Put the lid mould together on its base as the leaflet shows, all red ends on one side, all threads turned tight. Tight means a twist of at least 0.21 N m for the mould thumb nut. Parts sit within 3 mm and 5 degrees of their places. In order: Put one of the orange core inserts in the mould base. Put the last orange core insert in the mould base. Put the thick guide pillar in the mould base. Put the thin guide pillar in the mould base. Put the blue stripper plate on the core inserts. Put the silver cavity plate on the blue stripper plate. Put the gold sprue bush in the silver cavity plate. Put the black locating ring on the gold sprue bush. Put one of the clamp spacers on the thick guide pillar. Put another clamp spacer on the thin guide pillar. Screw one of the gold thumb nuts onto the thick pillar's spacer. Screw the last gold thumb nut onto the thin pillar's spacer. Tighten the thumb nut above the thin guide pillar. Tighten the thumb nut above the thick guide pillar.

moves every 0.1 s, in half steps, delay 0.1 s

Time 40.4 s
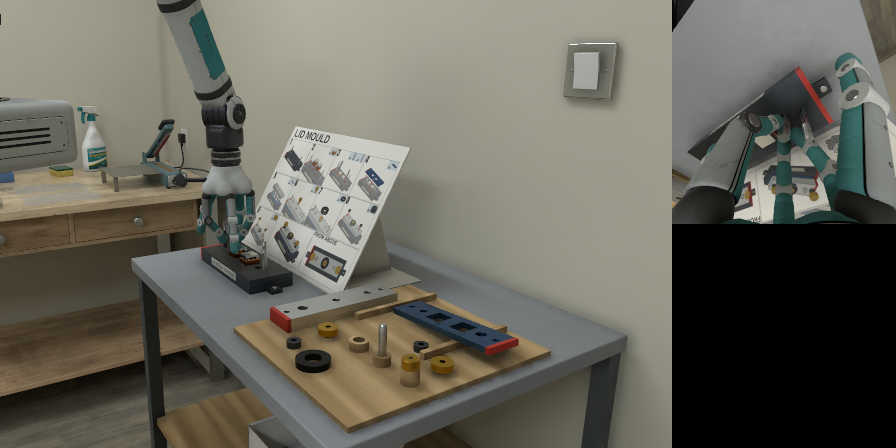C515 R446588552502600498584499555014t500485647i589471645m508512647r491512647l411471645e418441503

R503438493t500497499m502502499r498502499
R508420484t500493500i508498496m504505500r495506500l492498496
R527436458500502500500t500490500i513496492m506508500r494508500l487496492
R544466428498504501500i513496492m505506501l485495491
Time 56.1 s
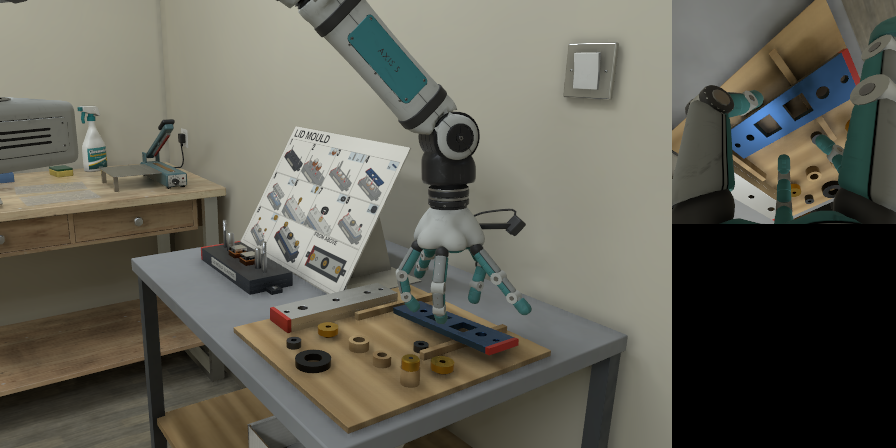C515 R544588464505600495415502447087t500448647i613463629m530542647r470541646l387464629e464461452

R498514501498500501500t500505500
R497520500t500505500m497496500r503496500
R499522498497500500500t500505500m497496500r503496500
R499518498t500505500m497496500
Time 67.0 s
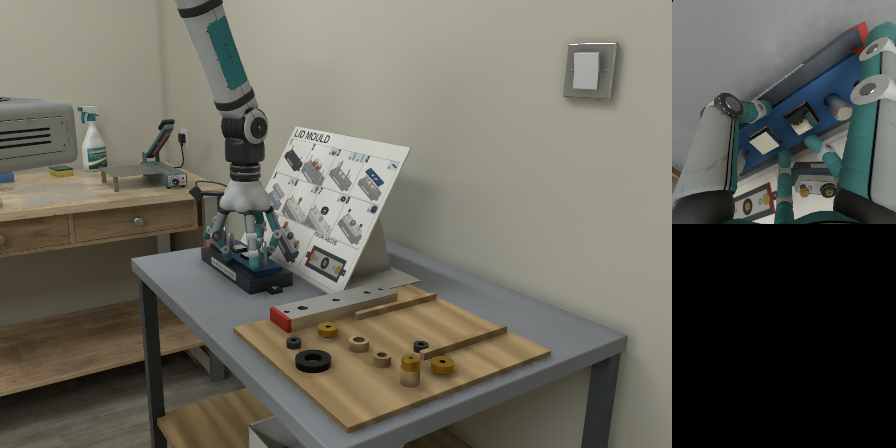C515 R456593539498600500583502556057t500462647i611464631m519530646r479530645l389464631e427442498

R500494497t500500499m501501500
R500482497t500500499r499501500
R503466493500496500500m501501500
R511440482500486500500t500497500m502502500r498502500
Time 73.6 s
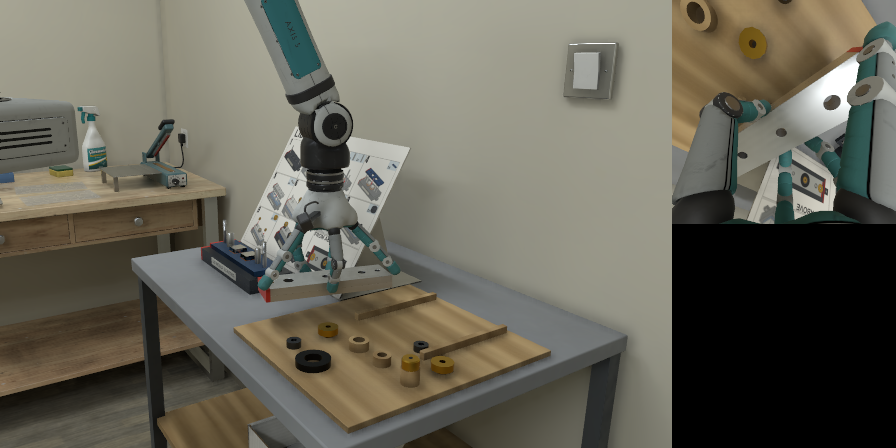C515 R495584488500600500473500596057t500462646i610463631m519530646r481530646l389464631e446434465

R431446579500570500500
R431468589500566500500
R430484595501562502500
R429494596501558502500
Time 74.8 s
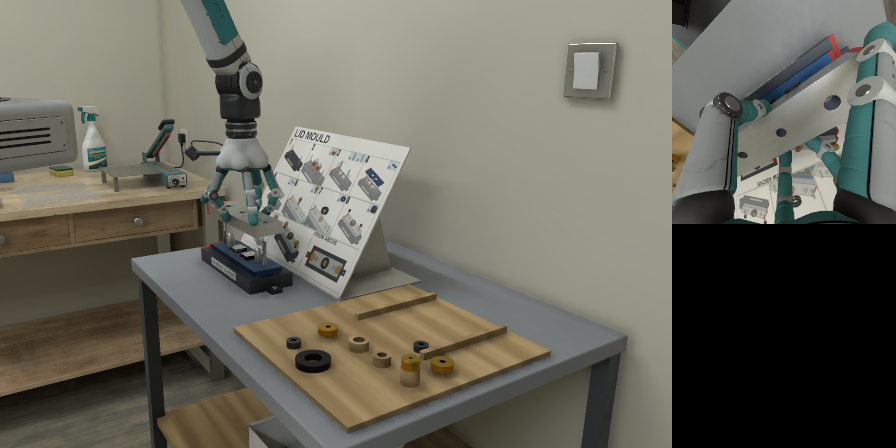C515 R456573540501600500583499556057t500462646i610463631m519530646r481530646l389464631e420428490

hold
R500494497
hold
hold
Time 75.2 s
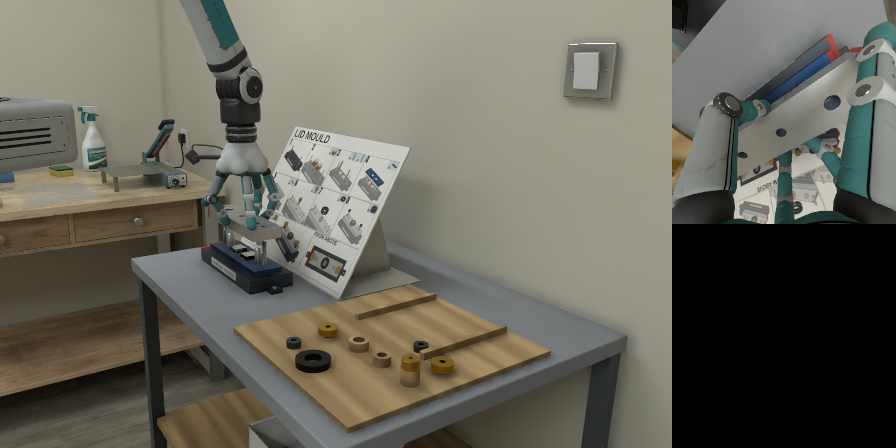C515 R456575540501600500584499555057t500462646i610463631m519530646r481530646l389464631e421429491

hold
R500496497
R502496496
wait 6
R500496497
R500498497498500501500
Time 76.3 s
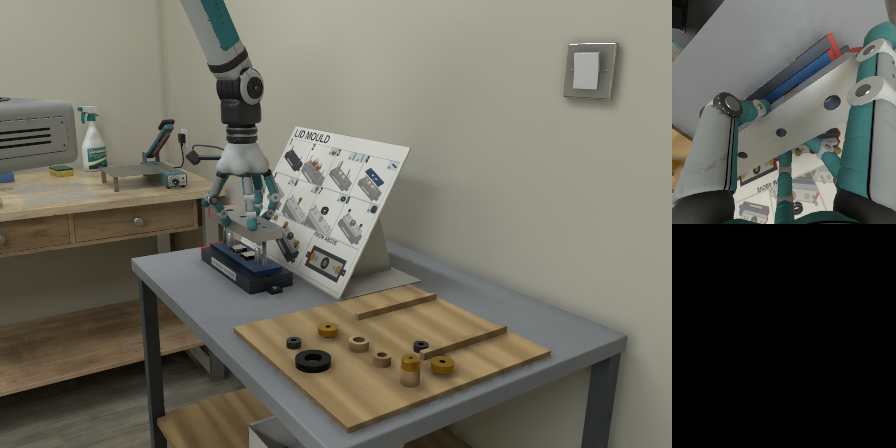C515 R456575540501600500584499555057t500462646i610463631m519530646r481530646l389464631e421430491

R499500498
R499500498
R500500497
R500500497
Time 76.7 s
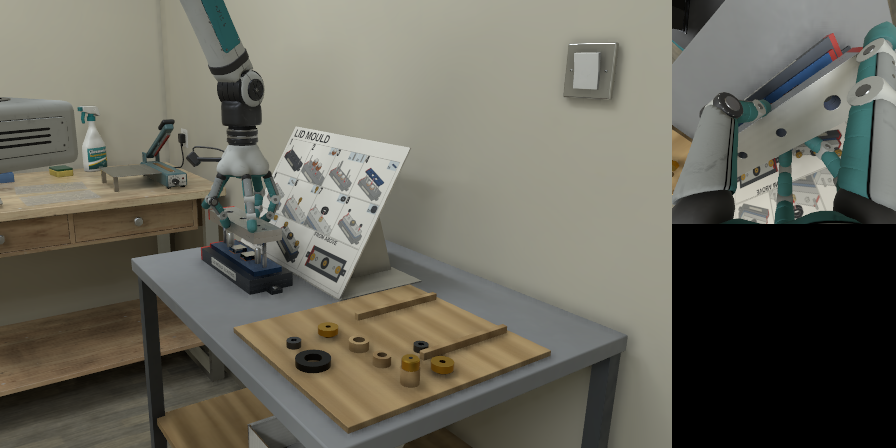C515 R456576540500600499584500555057t500462646i610463631m519530646r481530646l389464631e421430491

R500502497
R499504498
R499506498
R500506497
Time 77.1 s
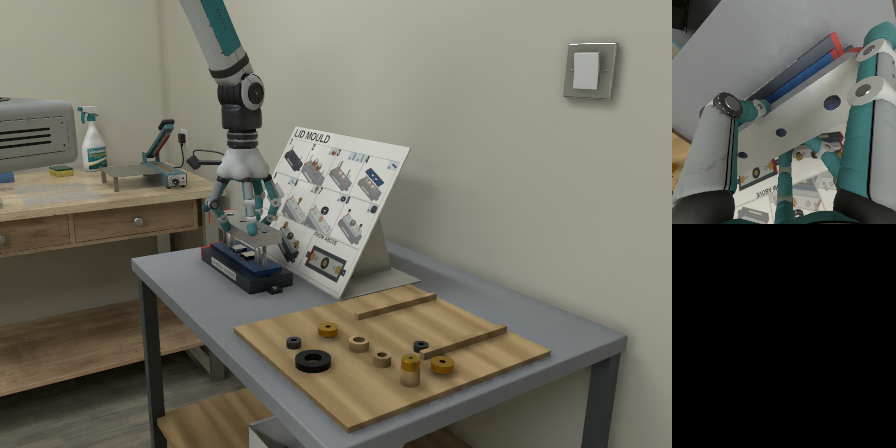C515 R456578540500600499584500555057t500462646i610463631m519530646r481530646l389464631e422432492

R500506497
R500504497
R499504498
R499506498
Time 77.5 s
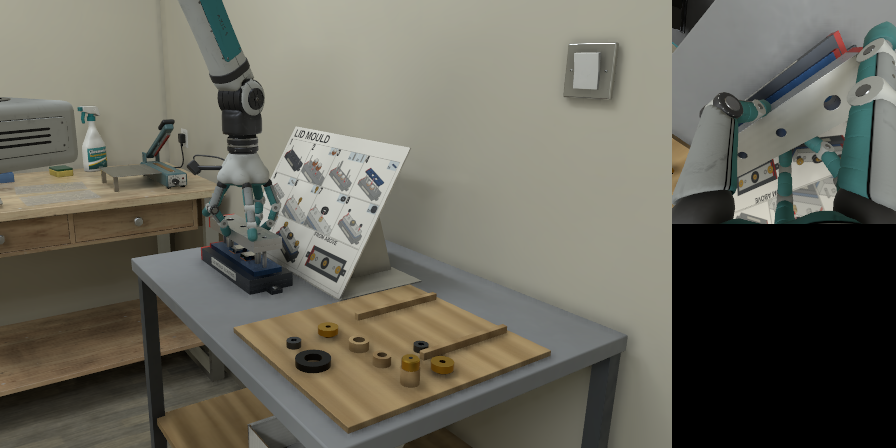C515 R456580540500600499584500555057t500462646i610463631m519530646r481530646l389464631e422433493

R500506497
R500506497
R500506497
R499506498
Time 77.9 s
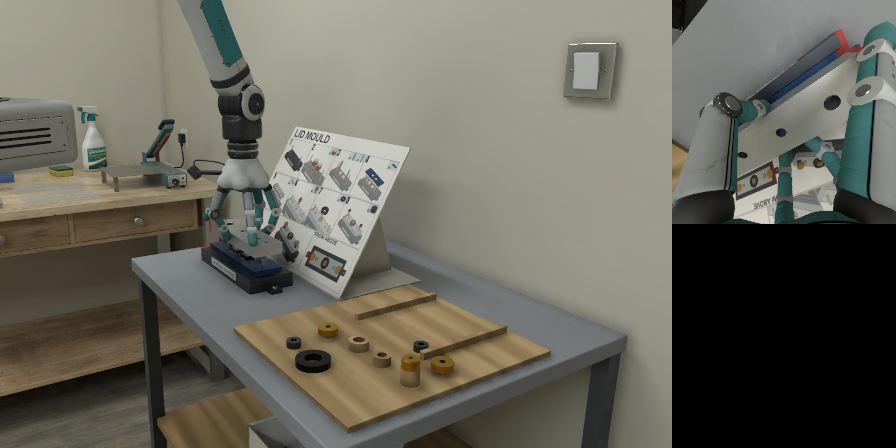C515 R456582540500600499584500555057t500462646i610463631m519530646r481530646l389464631e423435494

R499504498
R500504497
R500504497
R500506497
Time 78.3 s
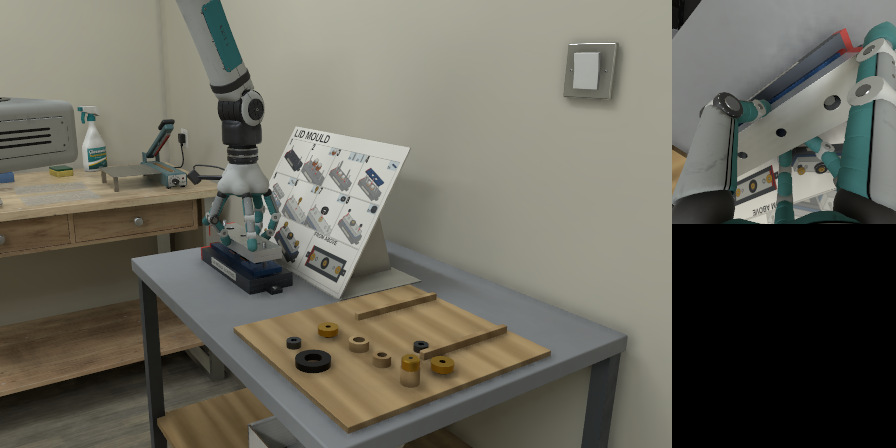C515 R456585540500600499584500555057t500462646i610463631m519530646r481530646l389464631e424436495

R499506498
R500506497
R500504497
R500504497
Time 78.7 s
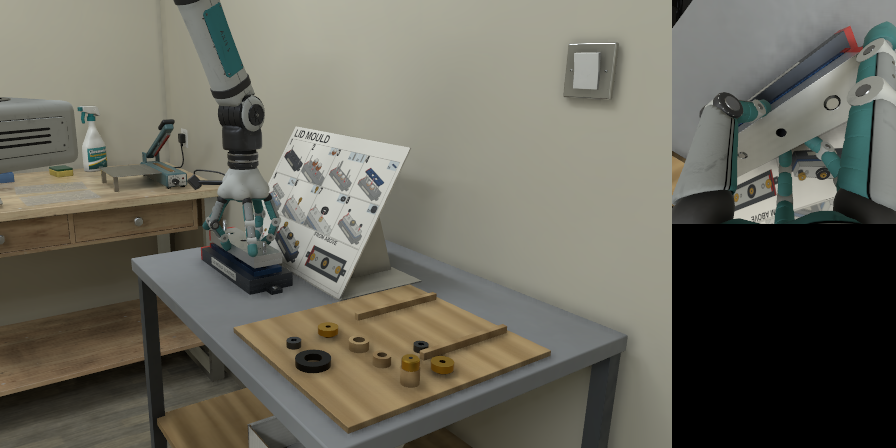C515 R456588540500600499584500555057t500462646i610463631m519530646r481530646l389464631e425438496

R499504498
hold
hold
hold
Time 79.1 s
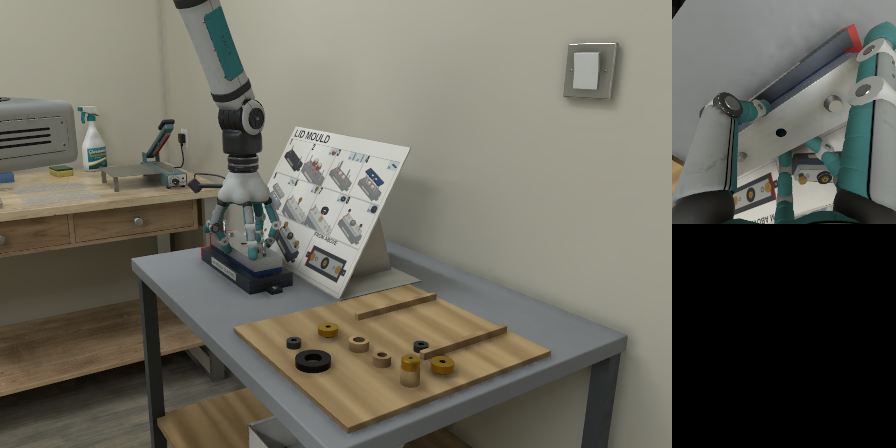C515 R456589540500600499584500555057t500462646i610463631m519530646r481530646l389464631e425439497

R500500497t500514496m496490497r504490497
R500498497t500499500m500499500r500499500
Rm500501500r500501500
R499494498m500501500r499501500
R498482497t500500499m501501500
R499466496r499501500
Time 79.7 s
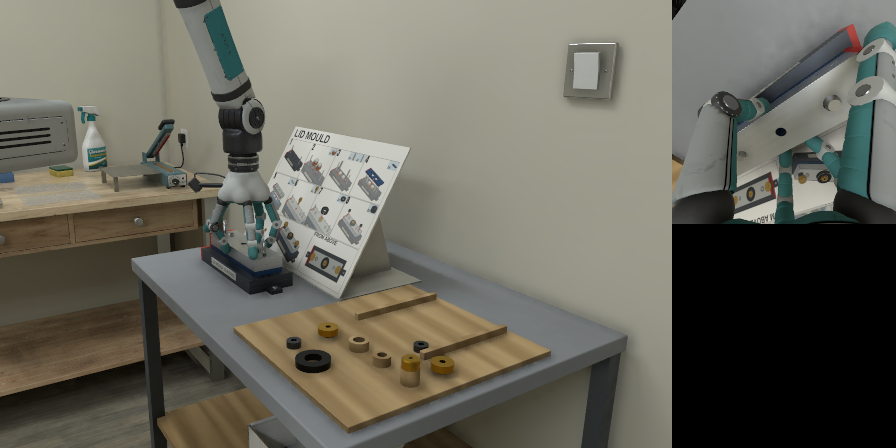C515 R456589540500600499584500555060t500459647i610463631m519531646r480531646l389464631e425439496

R505440489t500496500m504504500r497504500
R514422478t500495500i501500499m506506500r495505500l499500499
R531438450i502500498m506505500r495504500
R547466422t500498500l498500499
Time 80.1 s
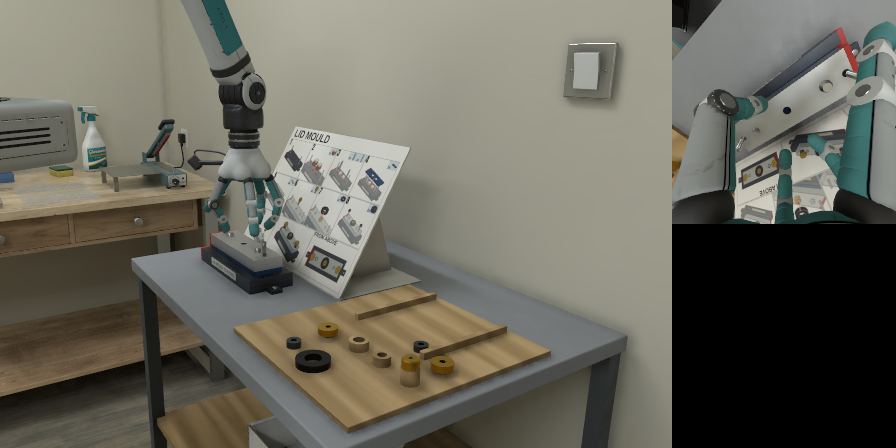C515 R458575537500600500584500555070t500456646i610464631m524535647r477535646l389464631e422431491

R560486402i503499497r498501500
R566494393
R566498390
R565500389500500500500r499500500l499499498
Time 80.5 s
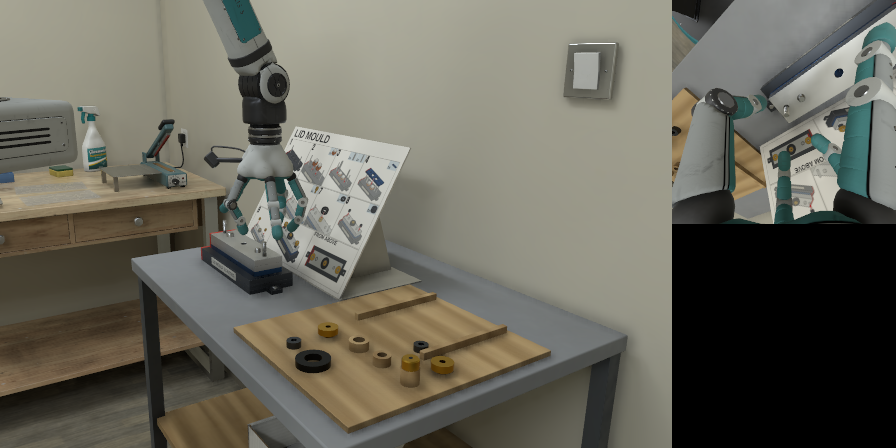C515 R471573515500600500584500555074t500455646i611464631m526537647r474536646l389464631e428425479

R565498389l498499498
R566498390
R566498390l497499497
R566500390l499500499
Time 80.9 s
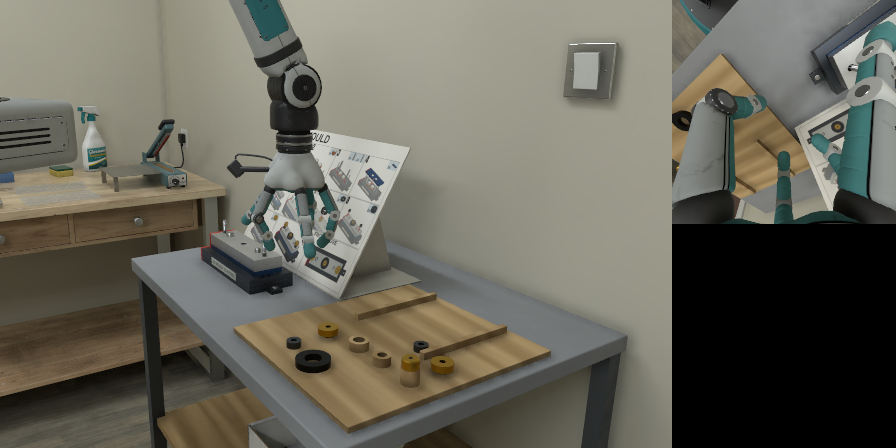C515 R486573492500600500584500555075t500455646i611464631m526537647r473536646l388463630e436424467

R566500390
R566498390l498500498
R565498391
R565498391l497499497
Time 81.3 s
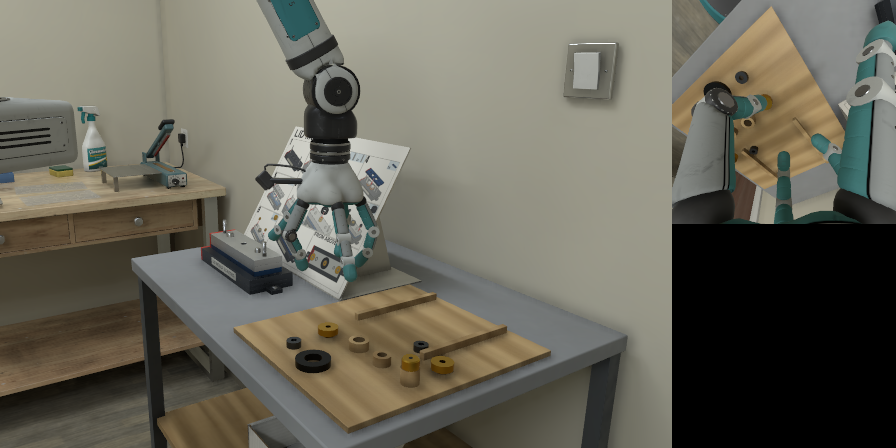C515 R500573468499600500584500555075t500455646i611464631m526537647r473536646l389464631e443426454

R566498390
R565500391
R565508391
R561520397
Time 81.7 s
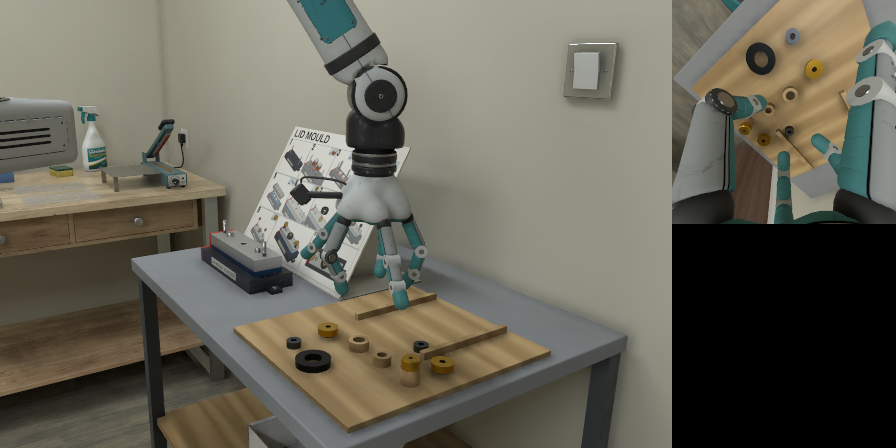C515 R515573444499600500584500555075t500455646i611463631m526537647r473536646l388464630e450431442

R550538412
R536550434
R520542463
R508524487
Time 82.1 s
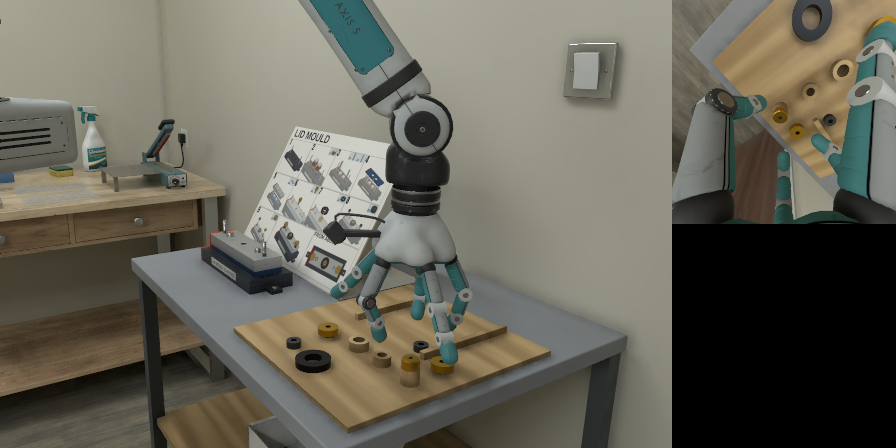C515 R525582427499600500584501555075t500455646i611463631m526537647r473536646l388464630e458442432

R500508500
R497502500
hold
hold
R498498501
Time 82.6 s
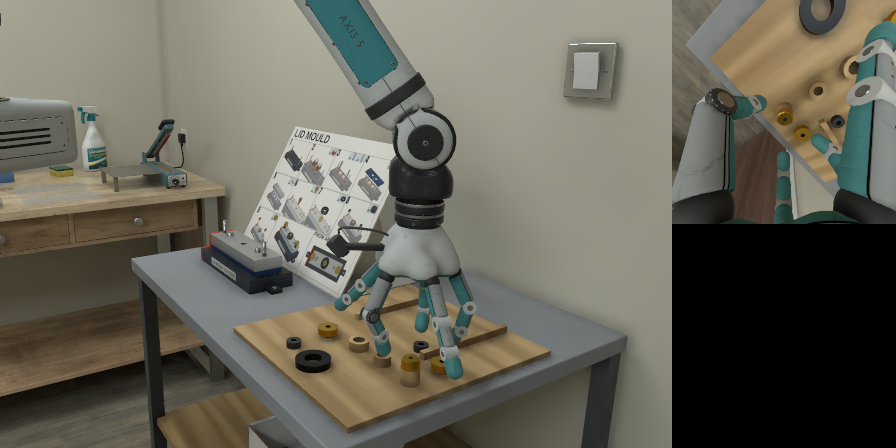C515 R526585426500600500584500555075t500455646i611463631m526537647r473536646l388464630e459445431

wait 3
R496498501
R494498502
hold
hold
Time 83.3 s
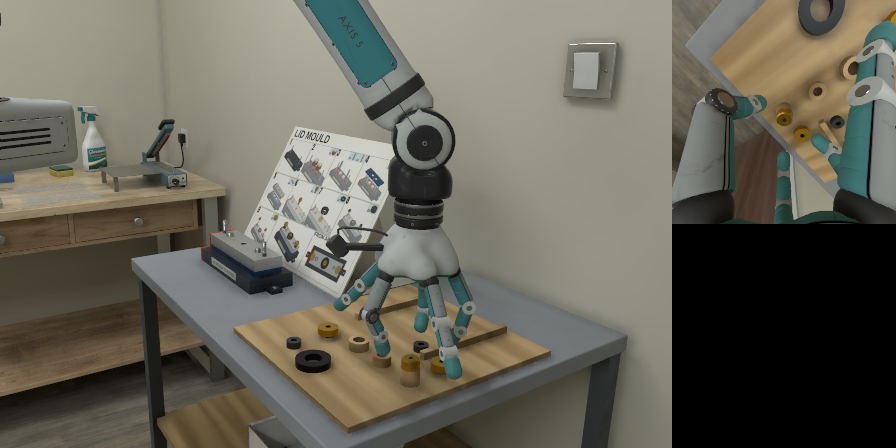C515 R526585426500600500584500555075t500455646i611463631m526537647r473536646l388464630e459445431

hold
Rt500503500i502500498m498497500r502498500l499500499
R497502500t500505500m497496500r503496500
R497504500
R497506500t500504500m497496500r503496500l498499498
R496508501t500504500m498496500r503496500
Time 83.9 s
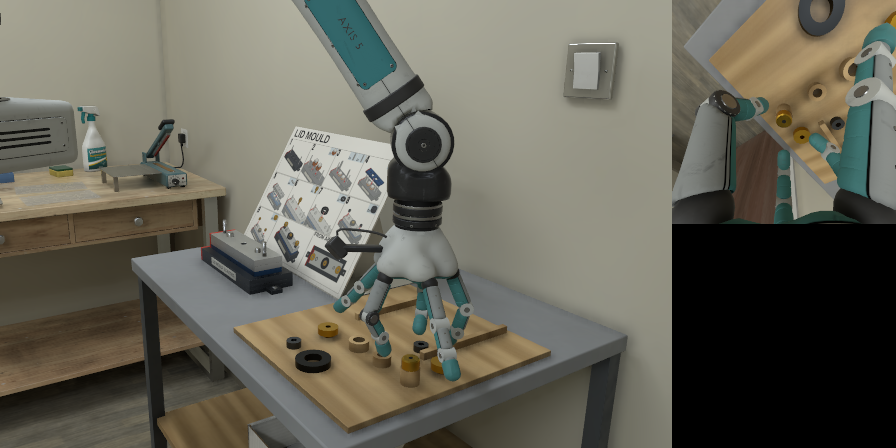C515 R526585427500600500584500555068t500458646i610464632m525535647r475534646l389464631e459445431

R496510501t500504500m498496500
R496510501t500504500m497496500r503496500
R497508500t500504500m497496500r503496500
R497508500t500504500m497496500
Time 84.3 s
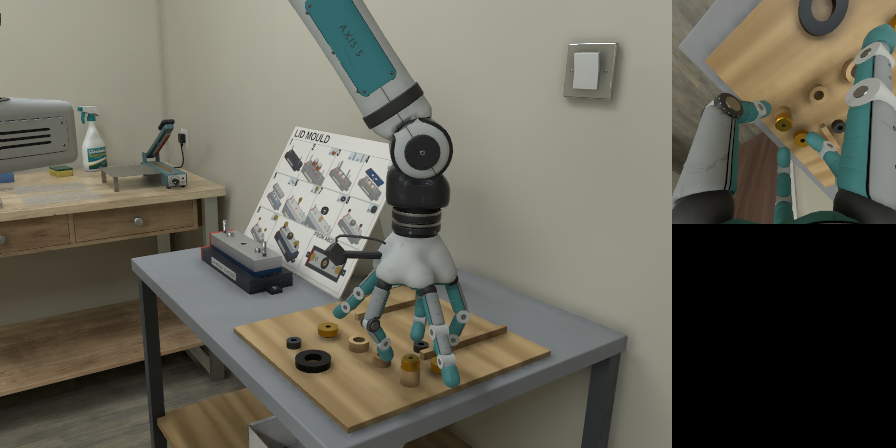C515 R525588427500600500584500555057t500463646i610464632m522530647r478530646l388464630e460447431

R497508500t500504500m497496500r503496500
R497508500t500504500m497496500r503496500
R497506500t500504500m497496500
R497506500t500504500m497496500r503496500
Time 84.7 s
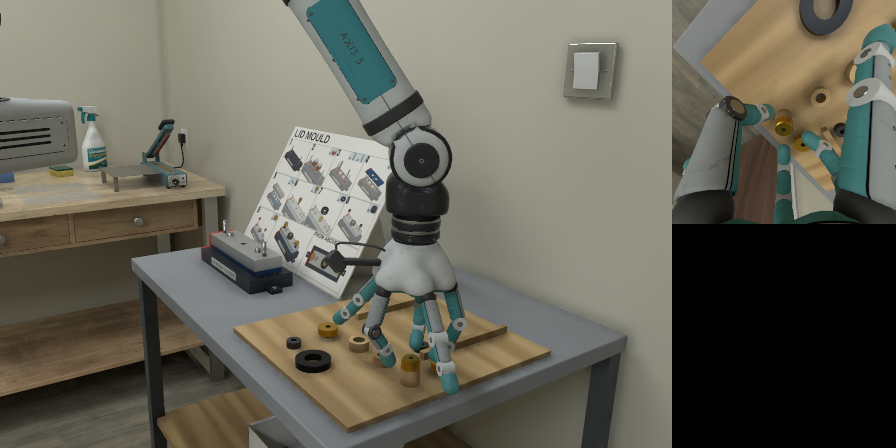C515 R525590427500600500584500555047t500468646i610464632m518525647r482525646l387463629e461448431

R497506500t500504500m497496500r503496500
R497504500t500504500m497496500
R498502501t500504500m497496500r503496500
Rt500504500m497496500r503496500
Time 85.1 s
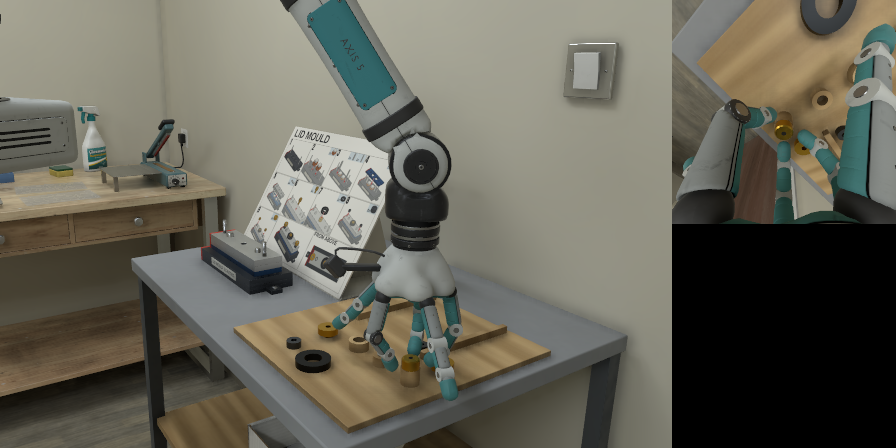C515 R525591427500600500584500555038t500472646i610464632m515521647r484521647l387463629e461449431

Rt500504500m497496500r503496500
R497498500t500504500m497496500r503496500
Rt500504500m497495500r503496500
Rt500504500m497495500r503496500
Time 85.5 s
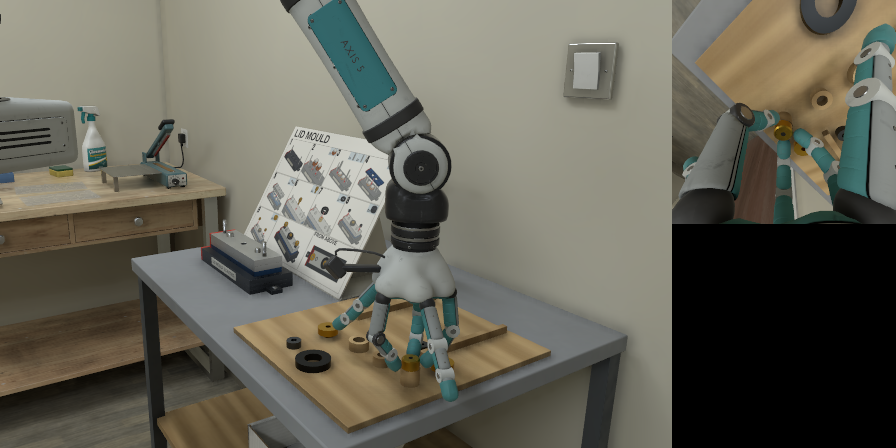C515 R525592427500600500584500555026t500478646i610464632m512516647r488517647l387463629e461450431

Rt500504500m497495499r500500499
Rt500504500m499500499r500500499
Rt500502499m497497498r503497498
Rt500506497i501500499m495493496r506492497l502501502
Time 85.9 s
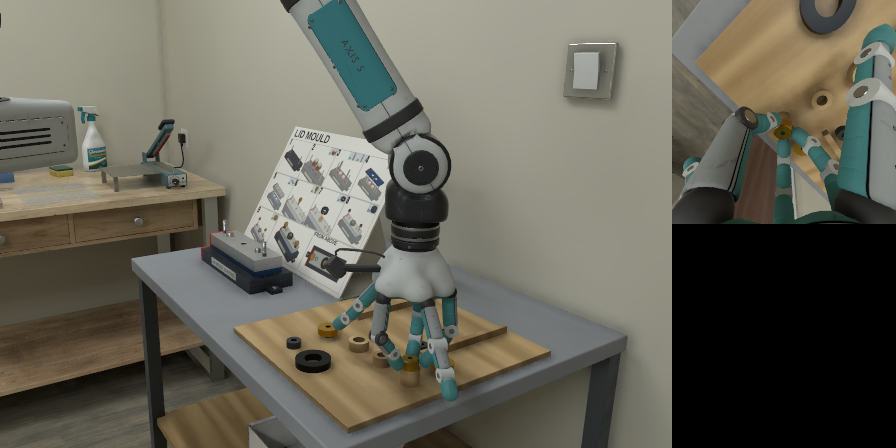C515 R525592427500600500584500555021t500482647i610464632m510514648r488516647l387463629e461449431

R499498498t500508495i497501503m494490495r507490495l506502505
Ri494502505m494491495l508502507
Ri493502505l508503507
R497496500t500510495i494502504m493492495r507491495l505502504
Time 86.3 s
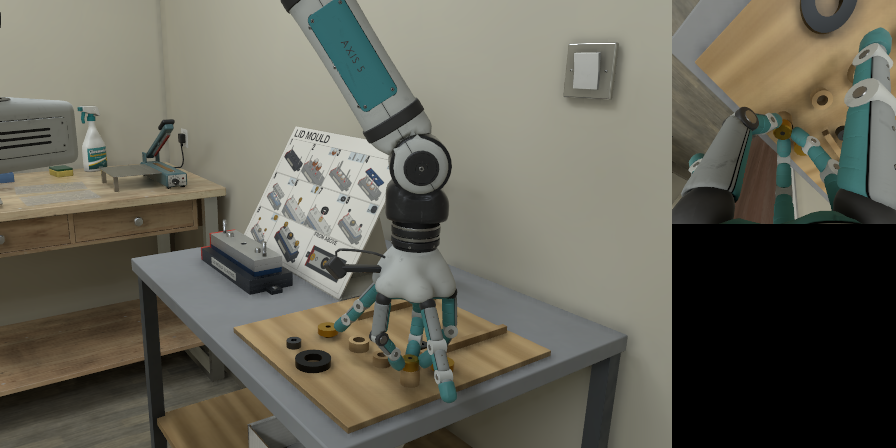C515 R525592427500600500584500555019t500482646i607465635m510513647r489515647l394466635e461450431

R497482500t500511494i494502504m492491494r507490494l504501503
R497464500t500512493i493502504m492490493l503501502
R496434501i493502504
R490410507i493502504r508490494
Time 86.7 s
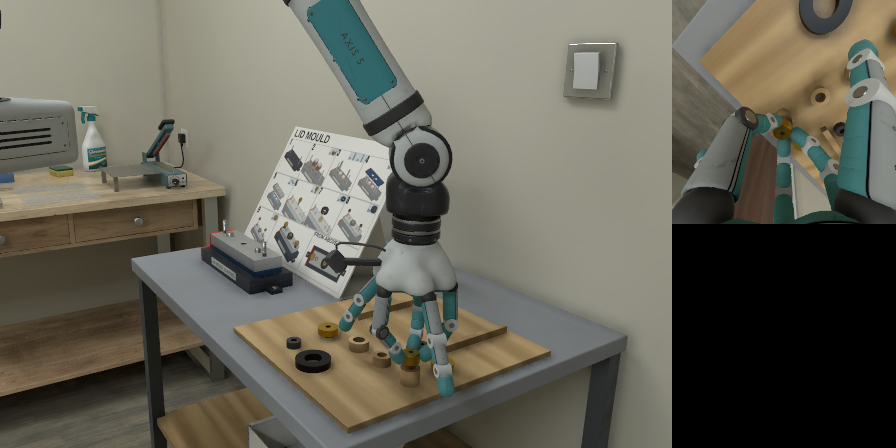C515 R525588427500600500584500555018t500482646i599468640m510513647r489514647l399467639e460447431

R478404531i494502503l502501501
R461416558i495502503l503501502
R446446586
R435476604i497501501m492491494l504501502
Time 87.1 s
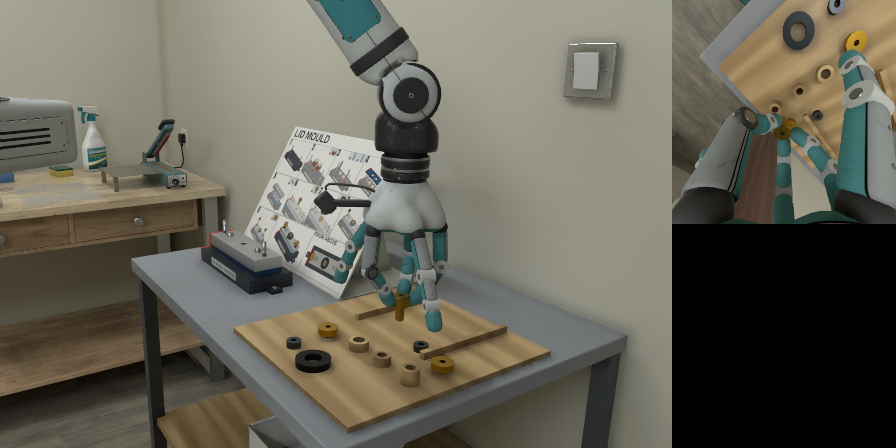C515 R521570433500600500584500555018t500482646i592470644m510512647r489514647l402468641e451432435

R431494609l502500501
R429498610
R429498610l502501501
R428498609
